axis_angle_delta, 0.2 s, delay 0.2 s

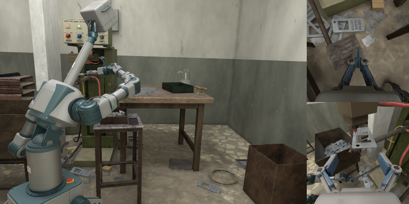R 530 296 965, -22 95 -20, 97 22 -5, 96. L 383 457 232, 57 9 -82, 23 -97 5, 0. Base. Camera -453 -1063 1106, 77 59 -22, 61 -79 3

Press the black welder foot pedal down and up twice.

right position: 0.6 5.2 -1.5; rotation: -0.72 0.40 -0.57 0.3
left position: -0.4 0.4 -1.4; rotation: -0.16 0.31 0.94 4.5
base: 0.0 0.0 0.0
